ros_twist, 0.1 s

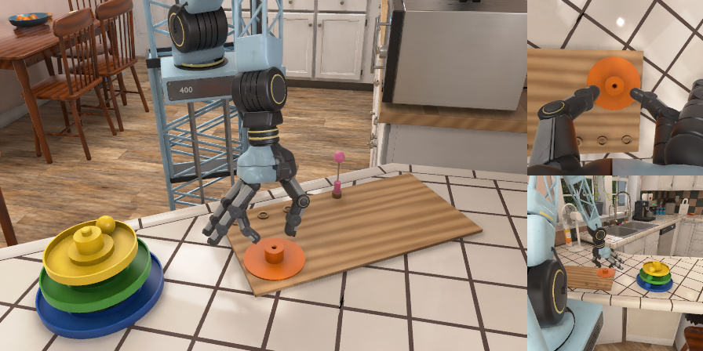R 694 67 898, 33 0 -94, 9 -100 4, 51, tips 0 -38 176, 30 124 157, 0 36 178, -30 124 157. Camera 1390 -90 1455, -84 17 -51, 21 98 -2

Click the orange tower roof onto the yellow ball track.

twist: {linear: {x: 0.020, y: -0.001, z: -0.027}, angular: {x: 0.00, y: 0.00, z: 0.00}}
gripper: {position: 0.048}
thumb: {thumb_x: 0.000, thumb_y: 0.022, thumb_z: -0.005}
index: {index_x: 0.000, index_y: 0.000, index_z: 0.000}
middle: {middle_x: 0.000, middle_y: -0.031, middle_z: -0.004}
ring: {ring_x: 0.000, ring_y: 0.000, ring_z: 0.000}
